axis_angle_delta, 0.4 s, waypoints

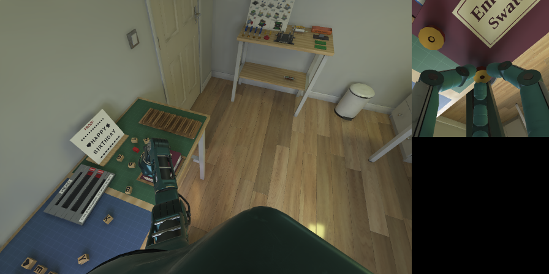R 486 -237 72, -12 -7 -99, -82 -55 14, 18, tips 0 -15 152, 16 9 153, -15 9 152. Base. Head -52 52. Camera 78 -58 870, 39 -49 -78, -78 -62 0

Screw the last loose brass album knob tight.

position: 0.0 -0.2 0.1; rotation: -0.02 -0.01 -1.00 49.1; gripper: 0.3; thumb: 0.0 1.2 -0.6; index: -1.4 -1.0 -0.8; middle: 1.3 -0.8 -0.8
base: 0.0 0.0 0.0
